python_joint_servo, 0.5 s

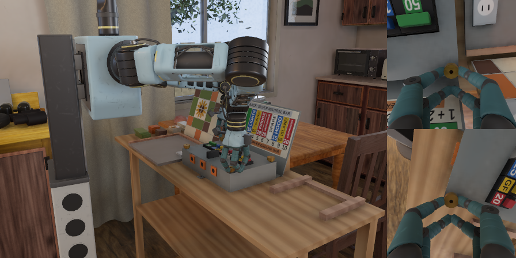R joints 97 49 -123 117 -99 64 -137, 396 -185 79, 0 0 -100, 90 43 0, 18, tips 17 -17 130, 19 17 130, -19 4 125, -19 -5 126. L joints 67 27 -78 72 -110 85 135, 548 143 78, 0 0 -100, -1 100 0, 18, tips 20 17 129, 19 -17 130, -19 -4 125, -19 5 125. Torso joints 746. Base. Camera -147 -1078 497, 39 88 -26, 91 -41 -2
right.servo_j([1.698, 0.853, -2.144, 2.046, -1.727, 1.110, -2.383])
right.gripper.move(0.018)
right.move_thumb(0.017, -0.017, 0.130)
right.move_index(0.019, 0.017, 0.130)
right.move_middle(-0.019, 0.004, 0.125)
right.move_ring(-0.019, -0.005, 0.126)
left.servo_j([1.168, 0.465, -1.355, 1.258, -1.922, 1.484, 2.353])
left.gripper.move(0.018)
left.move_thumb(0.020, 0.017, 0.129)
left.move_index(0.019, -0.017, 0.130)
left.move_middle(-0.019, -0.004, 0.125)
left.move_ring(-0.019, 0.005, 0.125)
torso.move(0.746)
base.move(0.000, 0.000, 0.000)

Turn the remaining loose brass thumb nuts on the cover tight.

right.servo_j([1.705, 0.866, -2.151, 2.067, -1.733, 1.110, -2.115])
right.gripper.move(0.003)
right.move_thumb(0.019, 0.014, 0.113)
right.move_index(0.019, -0.026, 0.099)
right.move_middle(-0.019, -0.025, 0.103)
right.move_ring(-0.019, 0.025, 0.103)
left.servo_j([1.183, 0.458, -1.375, 1.261, -1.907, 1.480, 2.112])
left.gripper.move(0.003)
left.move_thumb(0.019, -0.011, 0.114)
left.move_index(0.019, 0.024, 0.101)
left.move_middle(-0.019, 0.022, 0.105)
left.move_ring(-0.019, -0.021, 0.105)
